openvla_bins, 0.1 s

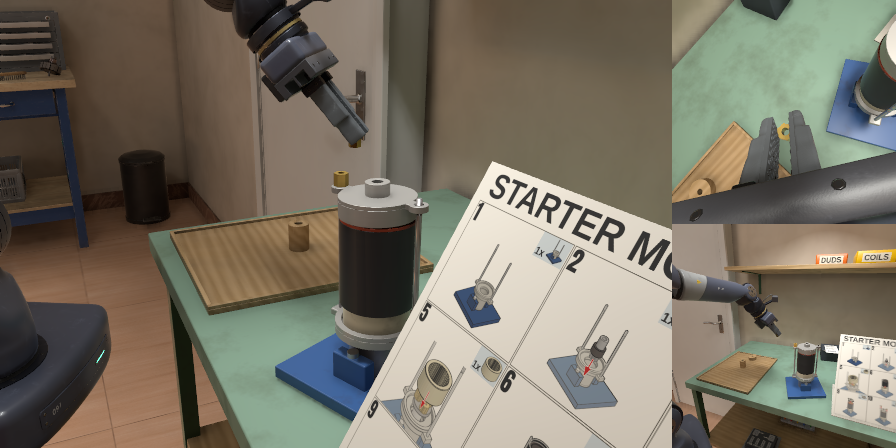R 21 -109 744, 63 76 14, -22 35 -91, 12. Camera 394, -1 -94 -35

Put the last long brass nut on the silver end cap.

133 131 111 129 139 132 1
